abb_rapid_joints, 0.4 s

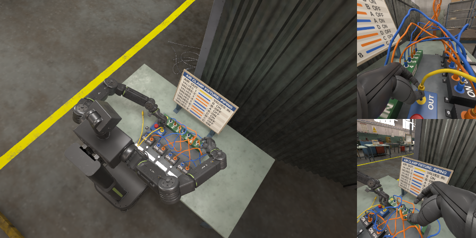R joints 18 132 -34 98 0 65 142, 372 -422 435, -15 55 -82, 97 26 0, 14, tips 13 21 105, 13 58 105, 6 36 62, -8 33 56, -18 33 50. L joints 67 21 -97 88 103 -30 5, 420 -112 95, -47 -36 -81, -56 83 -4, 2, tips 13 -28 104, 14 -48 105, 6 -38 52, -8 -36 47, -18 -35 43. Torso joints 846. Base. Camera -108 -485 1652, 38 19 -90, 62 -78 10
T_ROB_R: MoveAbsJ [17.5,132.1,-34.4,97.8,0.1,64.9,142.4], vmax, fine, tool0;
T_ROB_R: g_MoveTo 13.8;
T_ROB_R: Set_thumb [12.7,20.6,104.5];
T_ROB_R: Set_index [12.8,58.1,105.4];
T_ROB_R: Set_middle [5.6,36.1,62.4];
T_ROB_R: Set_ring [-8.3,33.4,55.8];
T_ROB_R: Set_little [-17.8,32.9,49.7];
T_ROB_L: MoveAbsJ [66.8,21.1,-96.9,88.4,102.5,-29.6,4.5], vmax, fine, tool0;
T_ROB_L: g_MoveTo 2.3;
T_ROB_L: Set_thumb [13.3,-28.1,104.1];
T_ROB_L: Set_index [13.7,-48.1,104.8];
T_ROB_L: Set_middle [5.6,-37.9,52.2];
T_ROB_L: Set_ring [-8.1,-35.6,47.2];
T_ROB_L: Set_little [-18.2,-34.9,42.8];
Set_torso [846.2];
Set_base [0.0,0.0,0.0];

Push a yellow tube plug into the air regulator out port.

T_ROB_R: g_MoveTo 14.1;
T_ROB_R: Set_thumb [12.2,20.0,104.0];
T_ROB_R: Set_index [12.6,57.3,105.5];
T_ROB_R: Set_middle [5.6,36.2,62.2];
T_ROB_R: Set_ring [-8.4,33.5,55.8];
T_ROB_R: Set_little [-18.1,33.3,49.3];
T_ROB_L: MoveAbsJ [65.1,20.2,-96.7,86.7,102.6,-29.4,2.8], vmax, fine, tool0;
T_ROB_L: g_MoveTo 0.0;
T_ROB_L: Set_thumb [18.2,-54.0,92.2];
T_ROB_L: Set_index [18.3,-24.1,92.4];
T_ROB_L: Set_ring [-8.2,-35.4,47.0];
T_ROB_L: Set_little [-17.9,-34.9,42.7];
Set_base [0.1,0.0,0.0];
